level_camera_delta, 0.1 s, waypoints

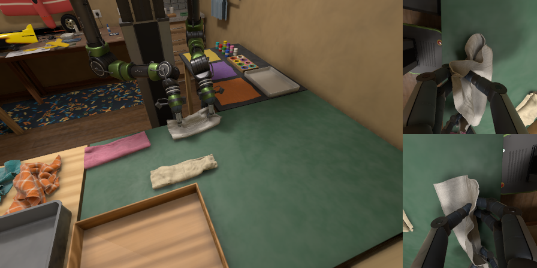R -125 561 645, 3 99 -10, -28 11 96, 0, tips 0 -1 144, 12 17 144, -12 11 149. L 14 560 698, 2 100 -8, 39 -8 -92, 0, tips 0 -3 143, 12 -18 144, -12 -12 148. Base. Camera 600, -3 70 72, 100 4 0

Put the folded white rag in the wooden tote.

R500498499500500500500t500524484i500488495m500473486 L501497499t500480486i500507498m500528487 B500501500
